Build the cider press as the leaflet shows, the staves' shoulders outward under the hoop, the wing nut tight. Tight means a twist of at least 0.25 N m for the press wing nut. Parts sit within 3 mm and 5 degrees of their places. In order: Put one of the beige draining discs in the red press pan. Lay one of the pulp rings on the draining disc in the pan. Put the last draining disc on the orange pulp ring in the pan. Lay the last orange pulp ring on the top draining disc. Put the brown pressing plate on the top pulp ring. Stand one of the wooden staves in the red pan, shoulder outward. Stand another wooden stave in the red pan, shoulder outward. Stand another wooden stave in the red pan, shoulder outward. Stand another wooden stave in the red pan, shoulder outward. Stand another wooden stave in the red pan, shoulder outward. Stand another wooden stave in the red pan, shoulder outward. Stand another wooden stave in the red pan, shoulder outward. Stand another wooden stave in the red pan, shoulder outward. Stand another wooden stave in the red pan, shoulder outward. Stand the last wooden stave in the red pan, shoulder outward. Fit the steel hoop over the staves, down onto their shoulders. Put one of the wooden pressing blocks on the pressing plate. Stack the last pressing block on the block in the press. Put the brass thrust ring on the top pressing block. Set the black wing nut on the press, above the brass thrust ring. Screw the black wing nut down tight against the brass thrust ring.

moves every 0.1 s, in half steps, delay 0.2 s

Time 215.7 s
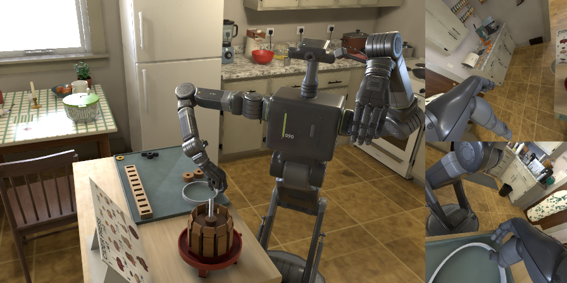C528 R511737590500600499594500466022t515528624i524565625m506565625r490540566l479539560e475656663 L597603467500600500541500591096t515512623i521394624m504394625r487393622l472396602e651615512

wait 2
R504514499t500505500i500496500m500495500
R504530499501498502500
R504538499i500495500m500495500
R501532497t500504500i500495500m500495500
R502520499t500504500i500495500m500495500
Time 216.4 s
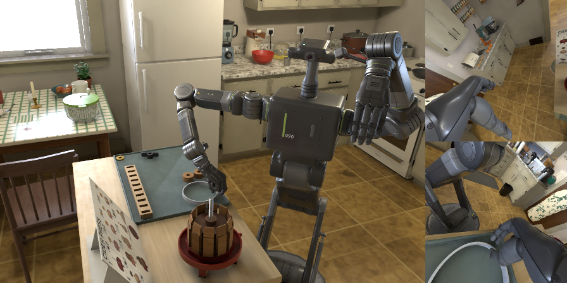C528 R511742590500600500594500467013t515533624i524561625m506561625r490540566l479539560e474657660 L597603467500600500541500591096t515512623i521394624m504394625r487393622l472396602e651615512

Rt500504500i500495500m500495500
Rt500504500i500495500m500495500
Rt500504500i500495500m500495500
Rt500504500i500495500m500495500
Rt500509497i499495498m499495497r500500499
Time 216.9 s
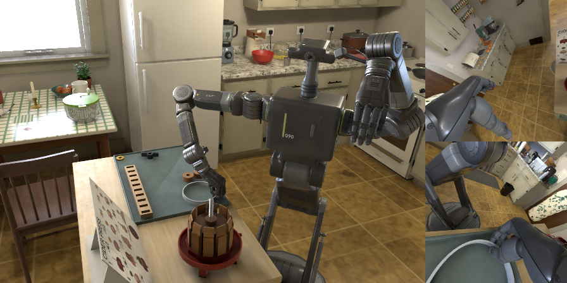C528 R511745590499600500594500467001t515538625i524554626m507554626r490540566l479539560e473657659 L597603467500600500541500591096t515512623i521394624m504394625r487393622l472396602e651615512

Rt503529486i496486493m498486491r500500497l500501498
Rt507545470i494478487m498478484l500500497
Rt509548465i493475485m497476483r500500497
Rt508548465i493474485m497475483r500500497l501500497
Rr500500497
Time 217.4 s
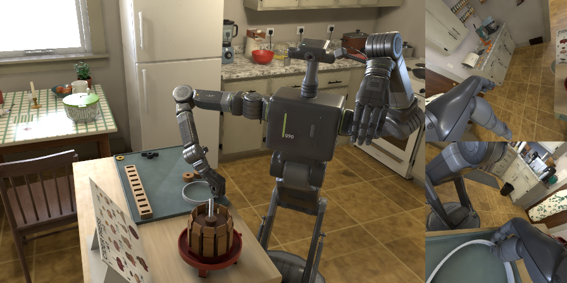C528 R511745590499600500594500467000t515541624i523552625m506552625r490540563l479539557e473657659 L597603467500600500541500591096t515512623i521394624m504394625r487393622l472396602e651615512

Rr500500497l501501498
Rr500500497l500500498
R502496499
Rr500501497l500500498
hold
hold
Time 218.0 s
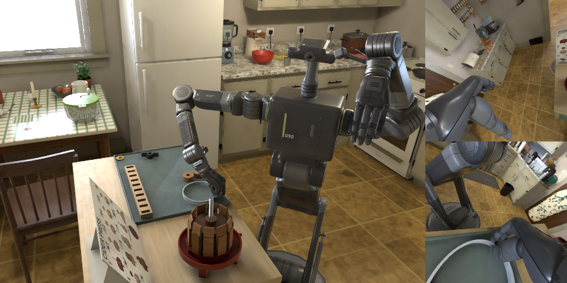C528 R511745590500600500594500467000t515541624i524552625m506552625r491540559l479539553e473657659 L597603467500600500541500591096t515512623i521394624m504394625r487393622l472396602e651615512

R503472501r499501499l500501499
R502446499
R503426495
R505422488r500501499l500501499
R508418466501502502500
